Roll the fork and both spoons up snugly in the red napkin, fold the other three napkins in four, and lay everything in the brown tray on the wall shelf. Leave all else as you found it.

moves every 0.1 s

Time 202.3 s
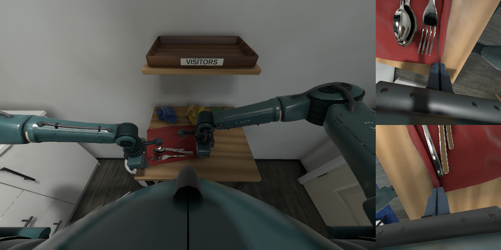C548 R513630315500600500498500600001e581547303 L452632305500600500508500400002e385547286 E500548

R502504489 L499500496500503500500
R502504488500501500500 L499500496500503500500
R502504489 L499500496500503500500
R502503489500501500500 L499500496500503500500
R502502488 L499500496500502500500
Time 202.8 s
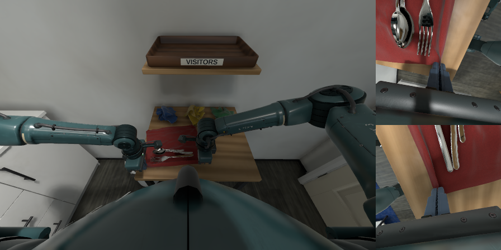C548 R514632309500600500499500600001e583548302 L451632303500600500502500400002e384547285 E500548

R502501488500501500500 L499500495499502500500
R501500488 L500500495499502500500
R501500487 L500500495
R501501487499501499500 L499500496500501500500
R501501489 L499500496500501500500
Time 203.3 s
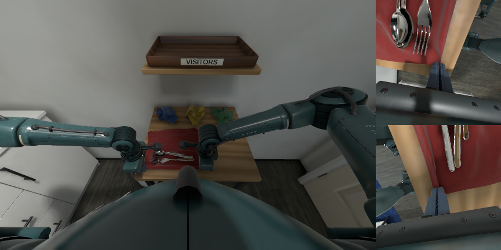C548 R515632303500600500501500600001e584549302 L451632301500600500500500400002e384547284 E500548

R500500491500501500500 L500501497500501500500
R500500493e499496501 L500501498500501500500
Re498497501 L500500499
R500500499
hold
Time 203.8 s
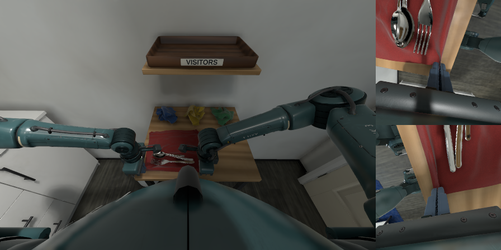C548 R515632300500600500501500600001e584549302 L451633300500600500499500400002e384547284 E500548

hold
R500496501 L500495501
R500492502 L500491503
R500489504 L499488504
R500488505 L499488504
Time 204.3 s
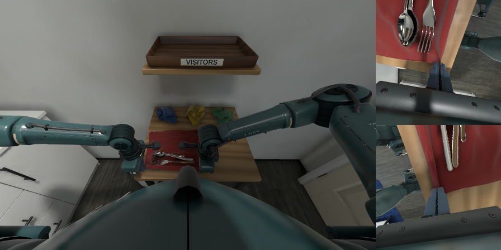C548 R514629301500600500501500600001e584547302 L451629301500600500499500400002e383546284 E500548

R501488505 L499488506
R501489505 L500489507
R500490506 L500490507501500500500
R500491508501500500500 L500491508502500500500e500492501
R500492509502500500500 L499492510502500500500
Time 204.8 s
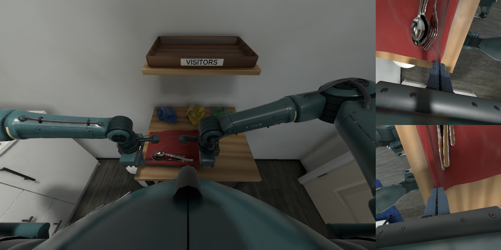C548 R515623304500600501501499600001e585544302 L451624305500600501499501400002e383543284 E500548

R501493511503500499500 L500493511503500500500
R501494511503500499500 L500493511503500500500
R500494511503500500500 L500494511
R500495511 L500495511
R501496512500500500500 L500496511
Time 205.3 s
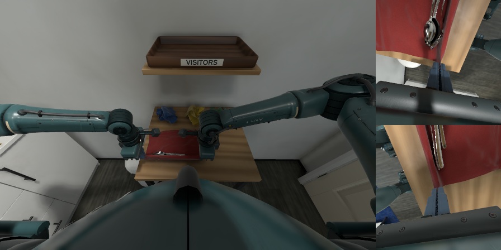C548 R515620310500600505501495600001e585542302 L451620311500600504499504400002e383541284 E500548

R501497512 L500496512
R501497512 L500497512
R500498512499500500500 L500498512
R500498513 L500498513499500500500
R500500512498500500500 L500500513498500500500
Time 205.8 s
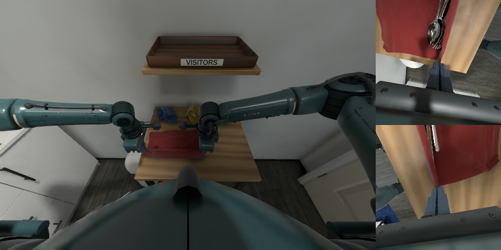C548 R515619316500600503501497600001e585541302 L451619317500600503499503400002e385540286 E500548

R500502513497500499500 L499501514497500500500
R500503513496500499500 L499503514496500500500
R501504513495500500500 L500504514496500500500
R501504511496500500500 L500504511496500500500
R500503508497500500500 L500502508497500500500
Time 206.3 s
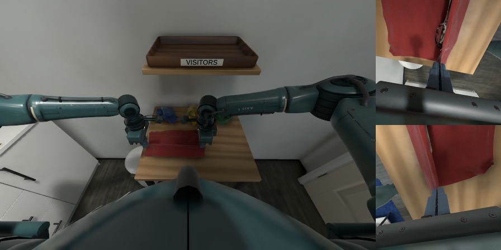C548 R515621323500600496501504600001e583543303 L451621324500600496499496400002e389541290 E500548

R500501504498500500500 L499501505498500500500
hold
hold
hold
hold
R500503504496500500500 L500502504496500501500
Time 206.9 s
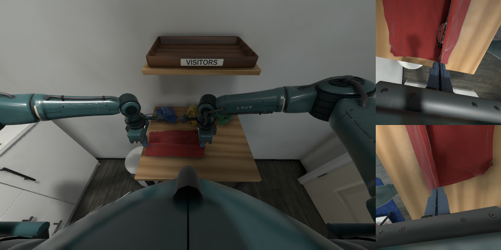C548 R515621323500600494501506600001e582543303 L451621325500600494499494400002e389542290 E500548

R500505509491501499500 L500505508491500501500
R501508511488500499500 L500507511488501500500e518504514
R501508511487500500500 L499508512487501500500
R500508510487500500500 L499508511488500500500
R501509510488500500500 L500508510488500500500
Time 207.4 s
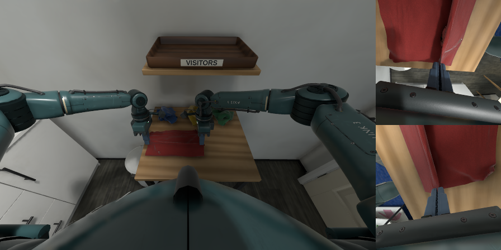C548 R515625329499596472501528596001e575549305 L451625330500596473498473404002e398545297 E500548

R501509508489500500500 L499508509488500500500
R501509507489500499500 L500509508489500500500
R500509506489500499500 L500509506490500500500
R500509505490500499500 L499510506490500501500
R501509504491500500500 L499510505491500501500
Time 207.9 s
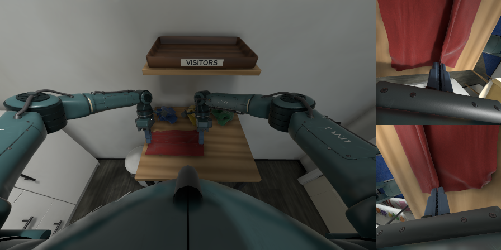C548 R515630333499589454501546589001e564556306 L451630334499589454499454411002e410552302 E500548

R501507503493500500500 L500508503494500501500
R500504502 L499504501497500500500
hold
hold
hold
R501500500
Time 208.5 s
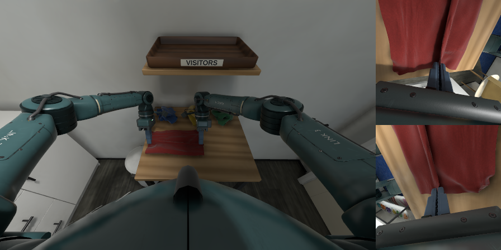C548 R515631333499587450501550587001e559558306 L451631334500587450499450413002e414554303 E500548

R501500500500500500510 L500500501500500500510
R501500501500500500506 L500500501500500500505
R500500501500500500505 L501500501500500500505
R499500501 L501500502
R499500502500500500507 L500500502500500500508
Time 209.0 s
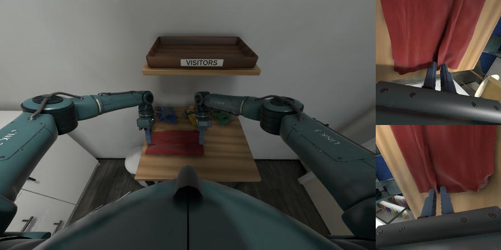C548 R515631334499587450501550587011e559558306 L451631335499587450499450413011e414554303 E500548

R500500502 L500500502
R500498503501500499500 L500498503501500500500
R500494505503501499500 L500494505503499501500
R499491508505503499504 L500491508505497502504
R499491510507505498500 L500490509507495502500
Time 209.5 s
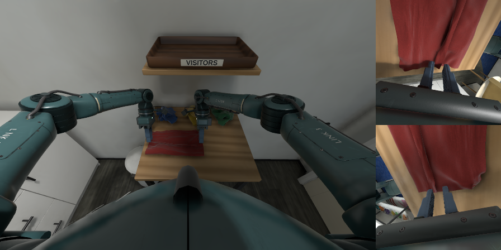C548 R515629336499589453504547588020e559557306 L451629337499588453501453412020e414553303 E500548

R498492511508506497500 L501492509508493503500
R497496510508509497500 L500496509508491503500
R497499510509511497503 L501499509508489503503e493491499
R497501511509513496500 L500500509509487504500
R496501511510514496500 L500500509510486504500
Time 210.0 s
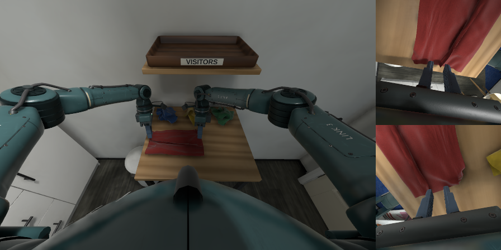C548 R514627341498595468522532592023e563552307 L451626342501595468519468407023e409547302 E500548

R496500511511515496500 L501500509510485504500
R496501510510515496503 L501501509510485504503
R496501510510515496500e501491501 L501501509510485504500
R496502509509515496500e499491501 L501502508509485504500
R497501509509515497500 L501503507508484503500
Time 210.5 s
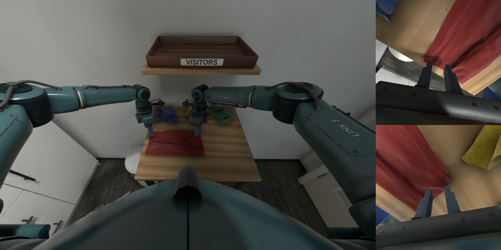C548 R512628347500599486548513587026e564549307 L452627347500599486546487412026e406545301 E500548

R497503508508516499500 L501505507508484501500
R497503508508517499500 L500506507508484501500
R497503507507515499500 L500507506507485501500
R498502505505511499500 L500506504505489501500
R499501503503507500500 L500504502503493500500
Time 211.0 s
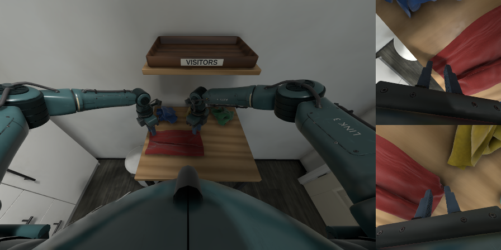C548 R510629350500600498570501571026e564547307 L452630350500600499568499426026e404545300 E500548

hold
hold
hold
R500504499 L500502501
R499507499 L500505501
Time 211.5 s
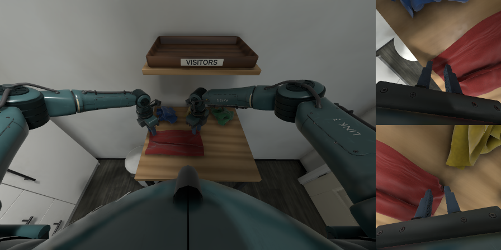C548 R510630351500600500572500570026e564548307 L452631350500600500570500428026e404546300 E500548

R499509499 L500506500
R499508499 L500506500
R500507499 L500505500
R500506499 L500505500
R500504500 L500504500
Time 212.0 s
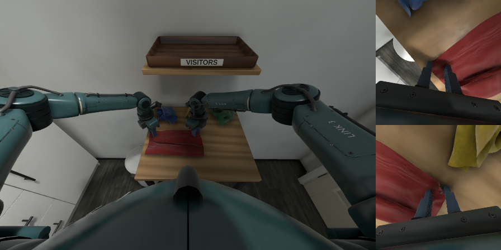C548 R510634350500600500572500570026e564550307 L452634350500600500569500428026e405548300 E500548

R499503500 L500503500
R500503500500500500496 L500503500500500500496
hold
hold
R500503500500500500497
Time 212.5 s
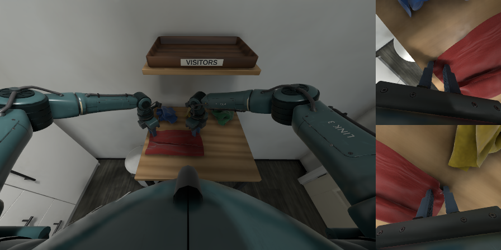C548 R510634351500600500572500570019e563550307 L452634351500600501570500428022e405548300 E500548

L500503499499500500500
hold
hold
R500503500500500500497 L500503499499500500496
hold
R499503499 L501503499
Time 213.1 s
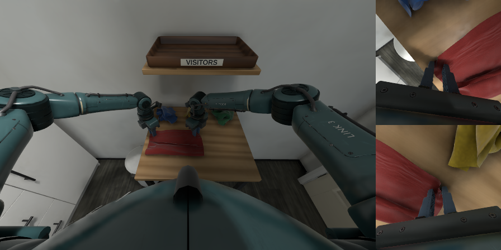C548 R510634351500600500572500570016e563550307 L452634351500600500570500428018e405548300 E500548

hold
hold
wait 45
R500503500500500500497 L501503499500500500495
hold
R500503499500500500497 L501503498
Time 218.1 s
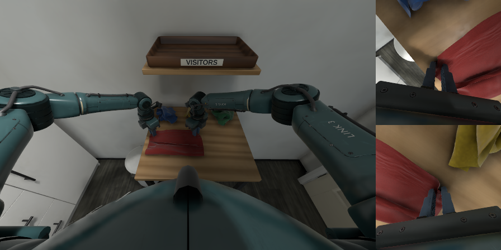C548 R510634351500600500572500570013e563550307 L452634351500600501570501428013e405548301 E500548

hold
hold
R500503500499500500497 L500502499499500499496
R500503499
R500503499500500500503 L500503499
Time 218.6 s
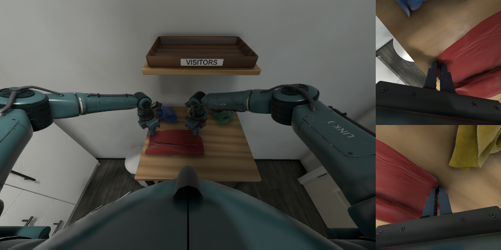C548 R510634350500600500572500570006e563550307 L453634350500600500570500428008e405548300 E500548

hold
hold
hold
R500503500500500499497 L500503499499500500497
hold
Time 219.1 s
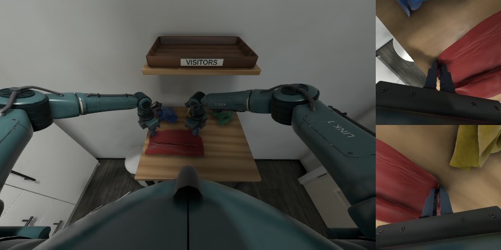C548 R509634350500600500572500570004e563550307 L453634350500600500570500428004e405548300 E500548

R500503499
R501503500500500500505 L500503499500500500505
R501503500499500500497 L500503499500500500497e501497501
L500503499500500500497
R500503499500500500500
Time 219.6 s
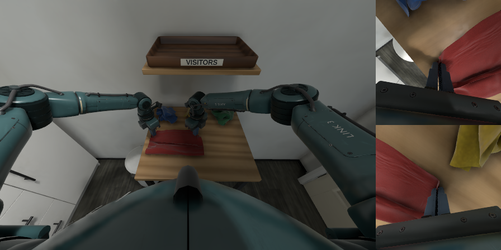C548 R509634350500600500572500570002e563550307 L453634350500600500570500428005e405547301 E500548

hold
L500503499499500501504
R500503500500500500504
L500503499499500500504
hold
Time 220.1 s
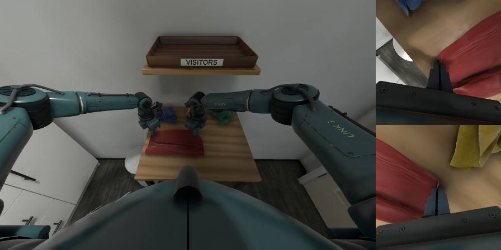C548 R509634350500600500572500570002e563550307 L453634350500600500570500428002e405547301 E500548

hold
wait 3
R500497499502503500500 L500497499502498500500
R500490498504506500500 L500491498505495500500
R500483498507508500500 L501485498507492500500
R499481497508509501500 L501483497508490499500
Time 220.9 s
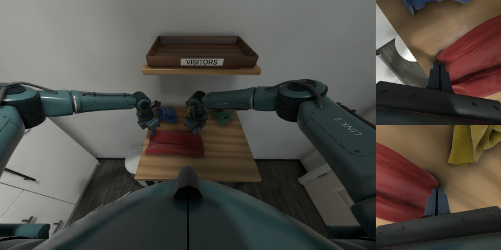C548 R509630349500600506577496564002e566546307 L453631349500600506574504433002e402544299 E500548

R498482494508511502500 L501483495508488498500
R499482492509514502500 L501484492508486498500
R499481489509515502500 L501483490509485498500
R499482487509516503500 L501484488509485497500
R498484485508516504500 L501486486508484496500
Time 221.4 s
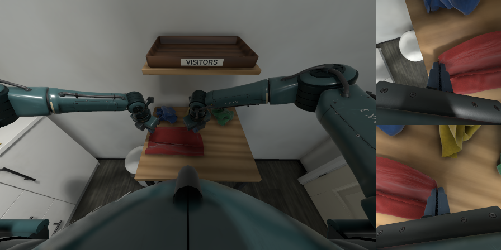C548 R508620344500597522590490543002e572538306 L454622345501597523589510455002e394539294 E500548

R498486484507516504500e506487498 L501488485506484496500e488493492
R499488483506515504500e503490499 L501489485505485496500
R499490483505515504500e503493499 L501491484505485496500
R499493481504516505500e503495499 L501493482504484495500
R499495480502517506500e503499499 L501495481502484495500
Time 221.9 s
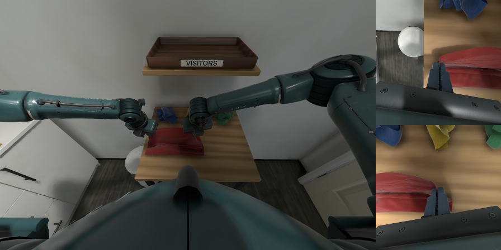C548 R508615335501594533599494515002e575533306 L454617337501594533598506482002e389537290 E500548

R500496482501514505500 L500496484501486495500
R500498486500511504500 L500498487500489496500
R500500492500506502500 L500500492500493498500
hold
R500500500
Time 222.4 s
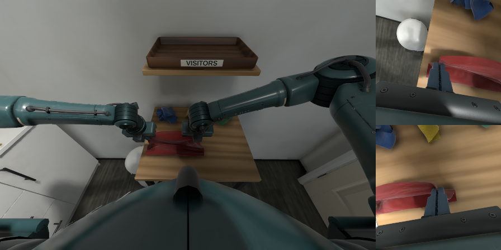C548 R508614329501594534600500499002e576534305 L454616331500594534600500499002e387538288 E500548

hold
hold
hold
hold
R500501490500506502500 L499501492499495498500
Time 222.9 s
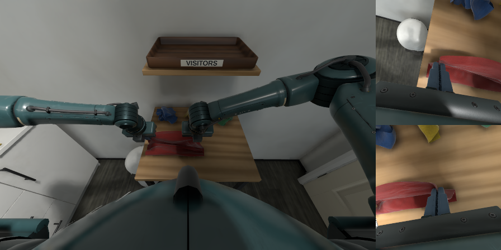C548 R508614329501594534600500499002e576534305 L454616331500594534600500499002e387538288 E500548

R501503480499512504500 L499502484499489496500
R501505473499516506500 L499503480499484494500
R501506473498517506500 L499504480499483494500
R502509476497517505500e501510501 L498507481497483495500
R502512480497516505500e500511500 L498510483496483495500e498507497
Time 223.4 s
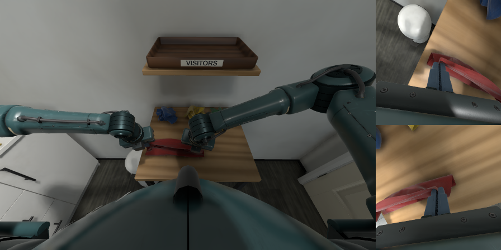C548 R508616317500595532596509473002e578538305 L454617322501595532597491524002e384542285 E500548

R502515483496516505500e502515499 L498513486496484495500
R502516486496516505500e501515499 L498514488496484496500
R503518489496516504500 L497515490496484497500
R503519491496516503500 L496515492496484497500
R504518493496515502500 L496515495496485497500
